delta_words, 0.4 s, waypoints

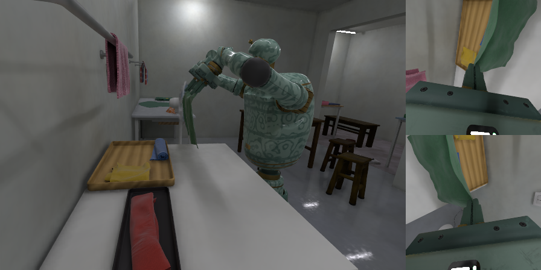R -73 67 1107, -62 77 -16, -75 -64 -17, 2. L -37 70 952, -61 78 -13, 76 63 18, 2. Base. Camera 386, 1 26 97, 100 -6 0

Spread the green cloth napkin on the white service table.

R left 7 down 23 away 10 tipaway 3 tipright 13 open 3 L left 7 down 22 away 10 tipaway 3 tipright 13 open 3 B500500500
